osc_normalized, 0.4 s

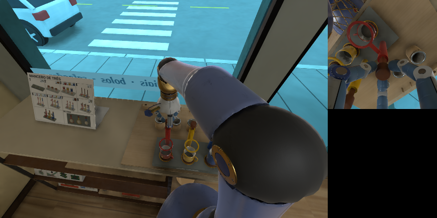R 402 190 229, 2 0 -100, 97 24 2, 24, tips 0 -19 146, 18 10 146, -17 10 146. Base. Camera 20 161 697, 69 9 -72, 12 -99 0

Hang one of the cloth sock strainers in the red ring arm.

[0.082, 0.035, 0.211, 0.002, -0.001, -0.014, 0.16, 0.000, -0.126, 0.007, 0.103, 0.060, 0.007, -0.108, 0.060, 0.007, 0.000, 0.000, 0.000]
